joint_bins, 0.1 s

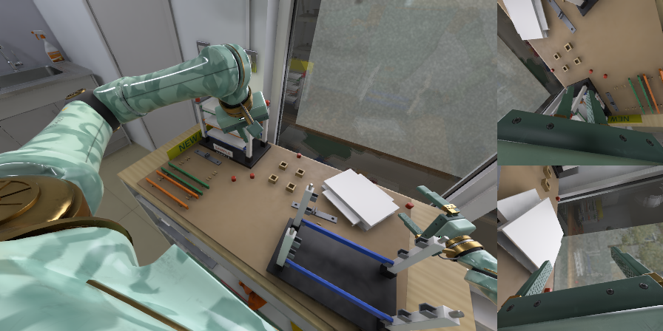R joints 48 42 -68 72 6 20 -51, 624 -185 176, 74 66 -13, 6 13 99, 110. L joints 77 62 -61 126 109 -115 -38, 445 273 344, 42 0 -91, -64 71 -30, 24. Torso joints 451. Base. Head 34 45. Camera 100 46 641, 58 40 -71, 57 -82 0

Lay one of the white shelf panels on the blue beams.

124 121 130 114 124 139 121 162 128 128 128 128 128 128 128 56 128 128 128 128 128 128
